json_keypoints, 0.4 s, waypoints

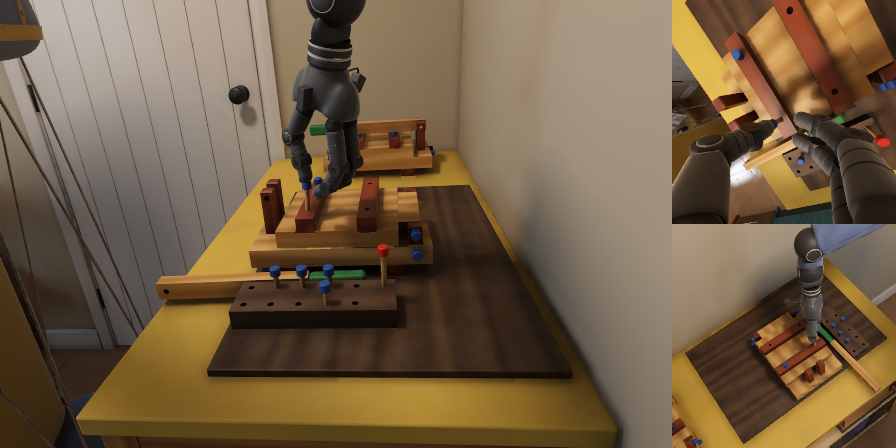R 673 -295 177, -16 22 -96, 59 -76 -27, 24, tips 0 -25 176, 15 22 178, -15 22 178. Base. Camera 605 -980 394, 12 91 -40, 98 -17 -8
{"arm": {"points": [692.3, -321.4, 292.7, 660.4, -278.4, 183.0, 686.5, -312.4, 171.1], "thumb": [0.0, -24.6, 175.9], "index": [15.2, 22.3, 178.0], "middle": [-15.2, 22.5, 178.1]}, "base": [0.0, 0.0, 0.000]}

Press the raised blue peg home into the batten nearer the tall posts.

{"arm": {"points": [690.4, -322.7, 277.3, 659.8, -281.2, 166.8, 685.2, -314.9, 155.7], "thumb": [0.0, -23.4, 176.4], "index": [15.2, 22.5, 178.5], "middle": [-15.2, 22.5, 178.5]}}
